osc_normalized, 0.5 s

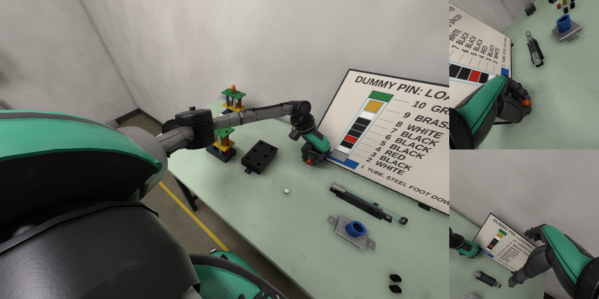R 564 -88 1314, 0 0 -100, 100 0 0, 96, tips 15 -12 123, 21 106 124, 4 106 125, -13 107 122, -28 104 102. L 575 41 867, 0 0 -100, -18 98 0, 8, tips 15 -34 124, 23 -58 125, 5 -56 125, -10 -40 61, -21 -40 55. Base. Head 39 43. Camera 101 52 1338, 51 45 -73, 62 -78 -5

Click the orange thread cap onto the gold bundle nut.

[0.000, 0.000, 0.000, 0.000, 0.000, 0.000, -1.00, 0.000, 0.000, 0.000, 0.000, 0.000, 0.000, 0.000, 0.000, 0.000, 0.000, 0.000, 0.000, 0.000, 0.000, 0.000, -0.002, -0.004, 0.212, 0.000, 0.000, 0.000, 1.00, -0.017, 0.051, 0.028, 0.006, -0.023, 0.018, 0.005, -0.020, 0.017, 0.001, -0.006, -0.014, -0.003, -0.007, -0.014, 0.000, 0.000, 0.000, 0.000, 0.000]
